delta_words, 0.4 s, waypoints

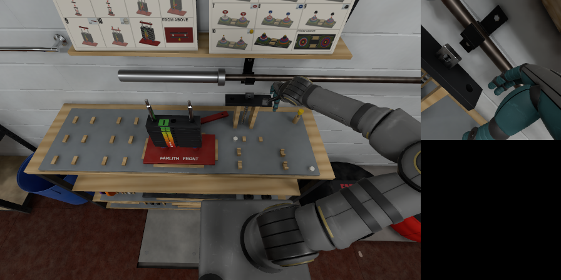R 248 535 526, 7 99 15, 5 -15 99, 69, tips 13 -1 105, 18 80 106, 4 80 105. Base. Head 0 57. Camera 786, 0 84 54, 100 0 0

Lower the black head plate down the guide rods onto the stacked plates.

R left 66 up 10 away 27 tipaway 6 ccw 3 tipleft 3 open 1t500500500i500500500m500500500 B500500500
